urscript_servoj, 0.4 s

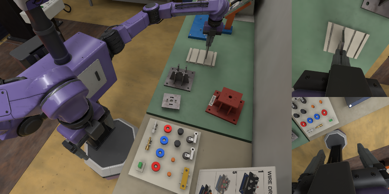R joints 170 33 43 104 6 -113 80, 389 -168 333, 0 0 -100, 0 -100 0, 94. L joints 113 86 77 73 -48 -124 -41, 430 641 117, 0 0 -100, -94 -33 0, 6. Torso joints 702. Base. Camera 626 -225 767, -37 45 -81, 83 55 -7
servoj([2.9605, 0.5789, 0.7583, 1.8082, 0.1027, -1.9652, 1.4013]) # right
rq_move(0) # right
servoj([1.9786, 1.5054, 1.3354, 1.2734, -0.8399, -2.1685, -0.7111]) # left
rq_move(239) # left
set_torso([0.702])
set_base([0.000, 0.000, 0.0000])

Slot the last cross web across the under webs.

servoj([2.9626, 0.5823, 0.7574, 1.8112, 0.1015, -1.9648, 1.4013]) # right
servoj([2.0951, 1.5270, 1.3651, 1.4006, -0.6828, -2.4162, -0.0860]) # left
rq_move(255) # left
set_base([0.000, 0.000, -0.0001])
